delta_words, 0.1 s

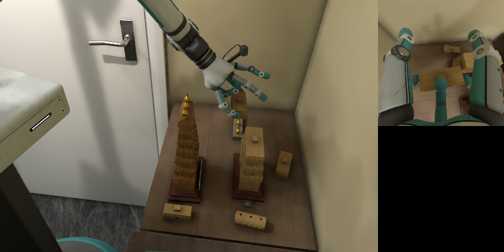R 157 562 732, 69 70 -19, -69 56 -45, 100, tips 0 -93 146, 85 -28 146, 35 49 147, 12 -17 93, -57 -17 147. Base. Camera 753, 0 67 74, 100 0 0

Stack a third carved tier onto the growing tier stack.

R left 1 up 24 near 53 tipnear 1 cw 3 tipleft 1 close 15t500500500i500500500m486488498r500500500l516510498 B500500500
